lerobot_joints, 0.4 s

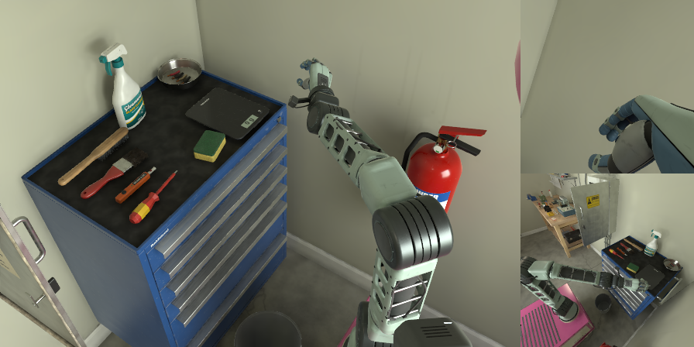R joints 63 -11 24 117 31 -19 6, 725 -422 1191, 77 -40 -50, 8 -72 69, 26, tips 12 20 105, 18 58 106, 3 59 106, -10 59 102, -23 61 92. Camera 127 581 2036, 41 -55 -73, -82 -57 -3
{"j1.pos": 62.7, "j2.pos": -11.1, "j3.pos": 24.1, "j4.pos": 116.9, "j5.pos": 31.0, "j6.pos": -19.4, "j7.pos": 6.5, "grip.pos": 32, "thumb_x.pos": 12.1, "thumb_y.pos": 20.3, "thumb_z.pos": 104.6, "index_x.pos": 17.7, "index_y.pos": 58.4, "index_z.pos": 105.6, "middle_x.pos": 3.4, "middle_y.pos": 58.9, "middle_z.pos": 105.5, "ring_x.pos": -10.4, "ring_y.pos": 59.0, "ring_z.pos": 102.3, "little_x.pos": -23.1, "little_y.pos": 60.7, "little_z.pos": 91.8}

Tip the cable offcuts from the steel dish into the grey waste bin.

{"j1.pos": 49.7, "j2.pos": 0.2, "j3.pos": 15.6, "j4.pos": 109.3, "j5.pos": -2.9, "j6.pos": -18.8, "j7.pos": 30.0, "grip.pos": 32, "thumb_x.pos": 12.3, "thumb_y.pos": 20.1, "thumb_z.pos": 105.1, "index_x.pos": 17.7, "index_y.pos": 58.6, "index_z.pos": 105.6, "middle_x.pos": 3.4, "middle_y.pos": 58.0, "middle_z.pos": 104.7, "ring_x.pos": -10.5, "ring_y.pos": 59.5, "ring_z.pos": 102.4, "little_x.pos": -23.0, "little_y.pos": 60.6, "little_z.pos": 91.8}
